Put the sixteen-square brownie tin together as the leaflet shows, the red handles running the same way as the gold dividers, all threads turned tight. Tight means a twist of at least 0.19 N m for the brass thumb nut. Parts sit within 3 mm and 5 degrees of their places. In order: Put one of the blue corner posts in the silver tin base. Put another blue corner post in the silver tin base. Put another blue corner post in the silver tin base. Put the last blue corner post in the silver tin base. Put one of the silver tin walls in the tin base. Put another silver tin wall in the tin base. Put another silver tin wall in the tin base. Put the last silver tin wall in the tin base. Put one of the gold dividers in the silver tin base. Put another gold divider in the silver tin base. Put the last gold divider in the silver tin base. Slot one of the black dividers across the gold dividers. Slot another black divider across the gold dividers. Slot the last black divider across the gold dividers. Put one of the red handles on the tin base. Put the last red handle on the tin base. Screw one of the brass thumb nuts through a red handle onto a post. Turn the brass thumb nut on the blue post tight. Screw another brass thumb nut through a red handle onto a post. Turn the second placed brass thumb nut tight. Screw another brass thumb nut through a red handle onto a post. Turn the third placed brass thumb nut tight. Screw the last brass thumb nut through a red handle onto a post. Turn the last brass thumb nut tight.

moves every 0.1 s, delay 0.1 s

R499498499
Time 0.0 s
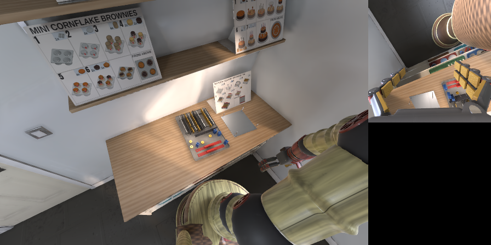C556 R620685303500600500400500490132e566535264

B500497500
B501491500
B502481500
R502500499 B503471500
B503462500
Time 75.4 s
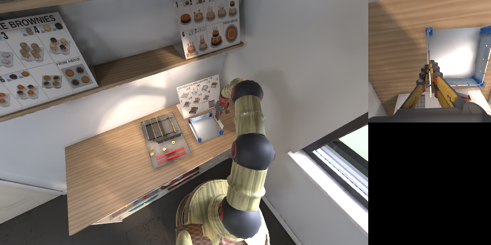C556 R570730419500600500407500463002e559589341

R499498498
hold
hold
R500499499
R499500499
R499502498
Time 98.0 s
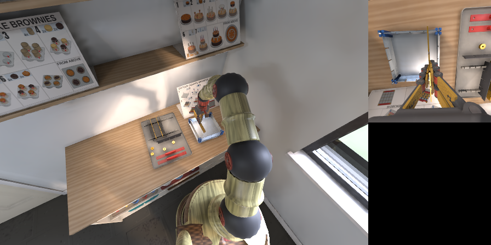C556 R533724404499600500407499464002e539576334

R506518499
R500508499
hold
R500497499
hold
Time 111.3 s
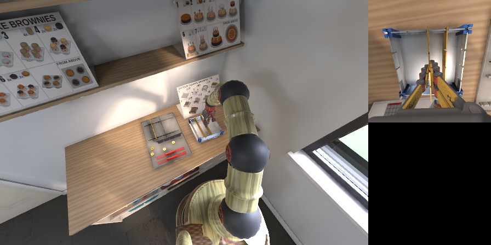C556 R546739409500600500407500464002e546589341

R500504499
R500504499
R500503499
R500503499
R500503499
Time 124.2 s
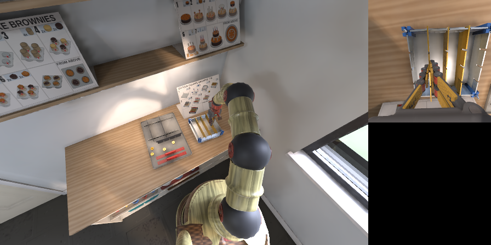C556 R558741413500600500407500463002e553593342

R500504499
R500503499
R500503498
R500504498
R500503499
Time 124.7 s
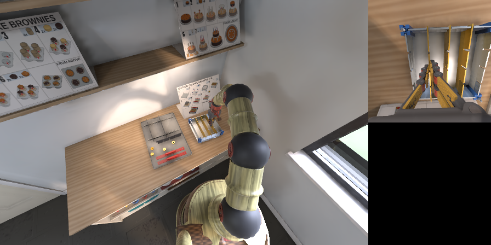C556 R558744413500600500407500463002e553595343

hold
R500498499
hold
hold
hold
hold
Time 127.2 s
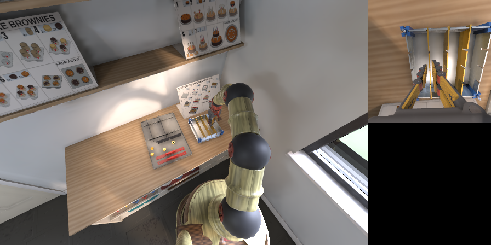C556 R558739413500600501407500463013e552589340

R481464492499488500500
R462470486499481500500
R445481480499474500500
R437490477500470500500
R435497475500466500500
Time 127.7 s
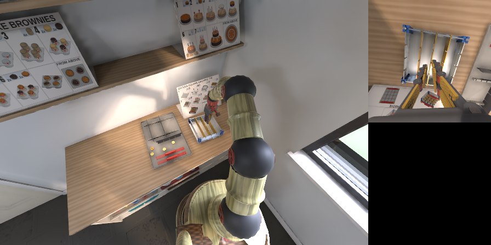C556 R541725407500600500423500436013e541577334

R436499476499464501500
R437499477499462501500
R437499477500462501500
R437498476500463501500
R437499475499464501500
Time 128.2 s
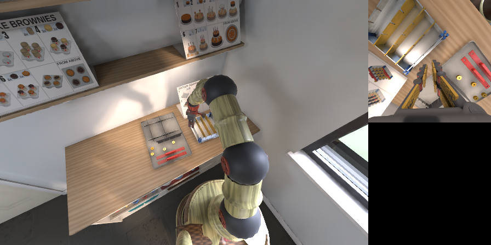C556 R508725395500600501479501402013e523574328

R438502476499467501500
R440506478500470501500
R451514481500476501500
R465520486500483501500
R482520493500490501500
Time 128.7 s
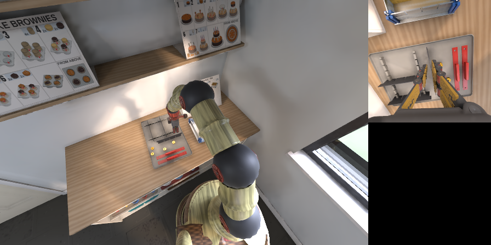C556 R479729385501600500531500405013e507578325

R495515498500494502500
R502508499
hold
hold
hold
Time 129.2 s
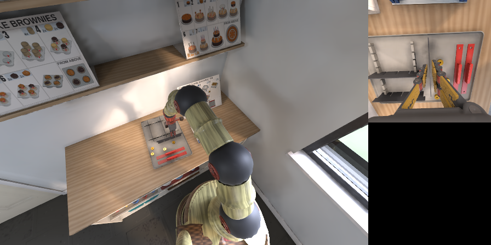C556 R475735384499600500538500407013e506581326

R500508499
R500518499
R500521499500500499500
R500516500500500500487
R501507499
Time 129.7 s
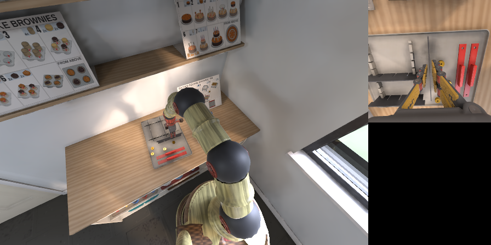C556 R475742384500600500538500408013e504587329

R502501498
hold
hold
hold
hold
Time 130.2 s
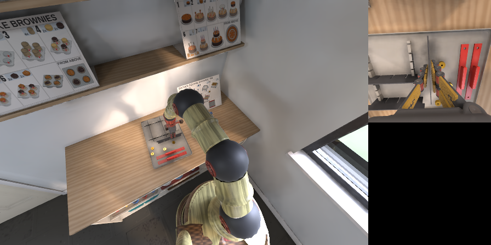C556 R475744384499600500538500407003e504588329

hold
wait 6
R502499499
hold
hold
R502488499
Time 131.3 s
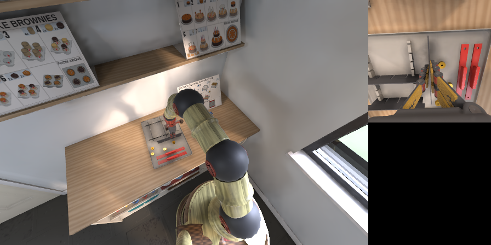C556 R475744384499600500538500407002e504588329

R502477499
R501465500
R501461498
R503455500
R510454503
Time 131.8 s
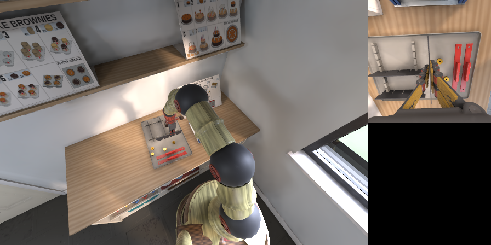C556 R476728384499600500538501407002e507576323

R532463512
R554477519
R567490524499501500500
R569495525
R568498524
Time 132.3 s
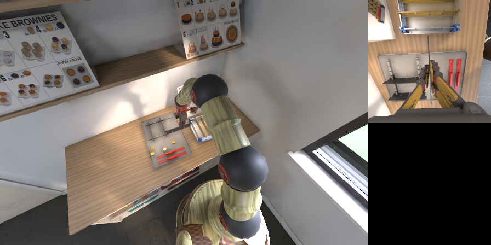C556 R501717393499600499537500407002e522569325

R567497524
R567497524
R568498524501501499500
R569503524
R566507524
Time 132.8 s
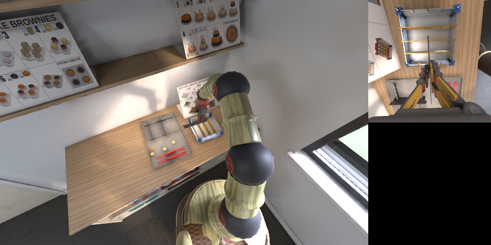C556 R535717406499600500537500407002e541573332

R553517518
R537524513
R518525506
R505518502
R499508499
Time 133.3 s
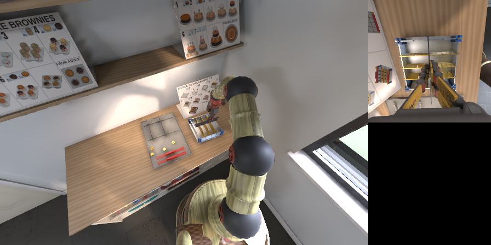C556 R552728412499600499536500407002e549583338

hold
R499498499
hold
hold
hold
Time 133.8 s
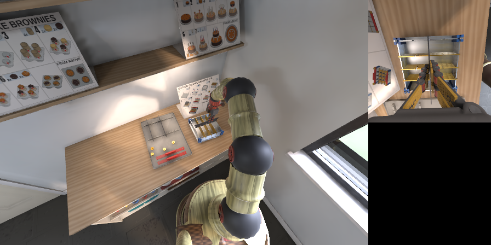C556 R552729412500600500537500407002e549583338

hold
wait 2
R500499499
R500501499
R500503499
R500504499
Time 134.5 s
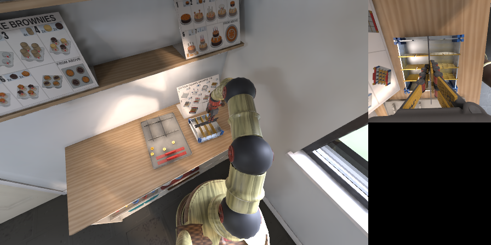C556 R551730412500600500537500407002e549584339

R500504499
R500503499
R500503499
R500504499
R500504498
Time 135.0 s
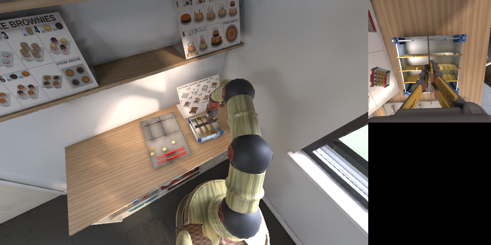C556 R551733412500600500537500407002e549586340

R500503499
R500503499
R501503499
R501504499
R500503499
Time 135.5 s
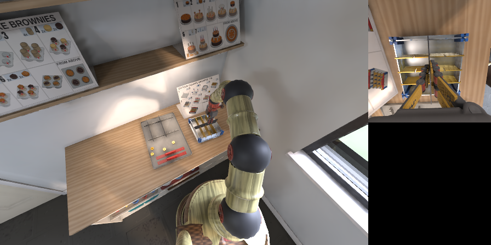C556 R552736412500600500537500407002e549588341

R500504499
R500503499
R500504499
R500503499
R500503499
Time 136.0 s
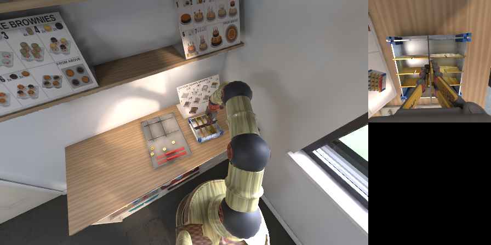C556 R551739412500600500537500407002e549590341

R501503499
R501504499
R500504499
R500504499
R500503499
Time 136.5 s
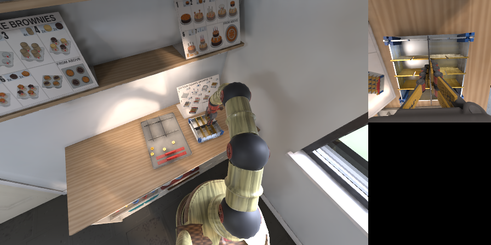C556 R551741412500600500536500407002e549592342

R500503499
R500503499
R500502499
R501500499
hold
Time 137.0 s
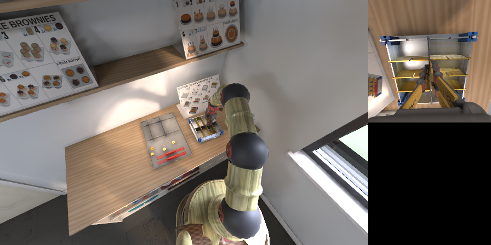C556 R551743412500600500537500407002e549594343

hold
hold
R500498499
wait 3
R501498499500500500510
R501498499500500500507
hold
hold
